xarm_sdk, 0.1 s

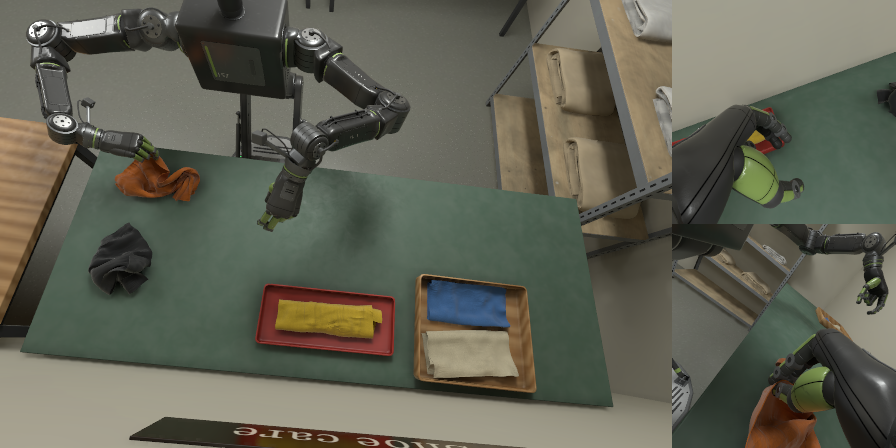R 341 -244 81, -5 40 -91, -4 91 40, 0, tips 14 40 124, 25 48 125, 6 48 126, -10 43 56, -22 42 51. L 549 164 242, 0 -42 -91, -100 1 -1, 46, tips 15 -16 124, 24 -77 126, 6 -78 125, -10 -40 66, -22 -39 60. Base. Camera 840 306 1005, -34 5 -94, -9 99 8
right.set_servo_cartesian([341.4, -244.0, 80.7, 156.3, -2.0, -176.8])
right.set_gripper_position(0)
right.move_thumb(14.1, 40.5, 124.4)
right.move_index(24.6, 48.1, 125.0)
right.move_middle(6.2, 48.5, 125.9)
right.move_ring(-10.0, 42.9, 56.0)
right.move_little(-21.8, 42.2, 50.8)
left.set_servo_cartesian([549.0, 164.1, 242.4, -179.7, -25.0, -91.0])
left.set_gripper_position(411)
left.move_thumb(14.7, -16.1, 124.5)
left.move_index(23.6, -77.5, 125.6)
left.move_middle(6.3, -77.7, 125.4)
left.move_ring(-9.8, -40.2, 65.7)
left.move_little(-21.5, -38.8, 59.7)
base.move(0.0, 0.0, 0.0)

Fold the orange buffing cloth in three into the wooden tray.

right.set_servo_cartesian([348.3, -244.0, 119.8, 155.7, -4.1, -181.8])
right.move_thumb(21.1, 80.5, 101.3)
right.move_index(17.5, 29.6, 115.3)
right.move_middle(3.3, 28.4, 112.8)
right.move_ring(-10.1, 43.1, 55.8)
right.move_little(-21.1, 41.4, 51.4)
left.set_servo_cartesian([543.9, 163.5, 244.0, -179.8, -29.4, -90.9])
left.set_gripper_position(416)
left.move_thumb(14.8, -15.7, 124.5)
left.move_index(23.6, -78.1, 125.6)
left.move_middle(6.3, -77.9, 125.3)
left.move_ring(-9.8, -40.2, 65.3)
left.move_little(-21.3, -38.8, 59.8)
base.move(0.0, 0.2, 0.0)
